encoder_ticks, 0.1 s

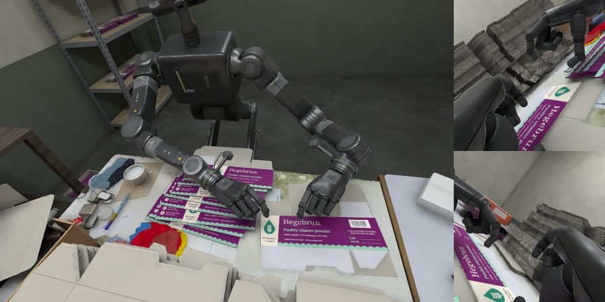R joints 80 -9 -83 60 -4 -7 70, 585 322 62, 35 66 -67, 31 59 75, 40, tips 15 9 115, 15 85 116, 7 43 74, -10 40 66, -21 39 60. L joints 16 45 24 92 95 -61 -51, 537 440 26, 49 -30 -82, -70 43 -57, 38, tips 15 -11 115, 15 -84 117, 6 -44 75, -10 -40 66, -22 -39 60. Torso joints 149. Camera 880 389 580, -68 -28 -67, -26 96 -14
2958,1942,1103,2731,2003,1969,2845,40,15,9,115,15,85,116,7,43,74,-10,40,66,-21,39,60,2230,2563,2319,3096,3131,1352,1462,38,15,-11,115,15,-84,117,6,-44,75,-10,-40,66,-22,-39,60,149

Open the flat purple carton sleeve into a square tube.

2959,1941,1102,2730,2004,1969,2845,40,15,9,116,15,85,116,7,43,74,-10,40,66,-21,39,60,2248,2562,2305,3080,3129,1354,1456,41,14,-8,116,14,-84,117,6,-44,75,-10,-40,66,-21,-39,60,149
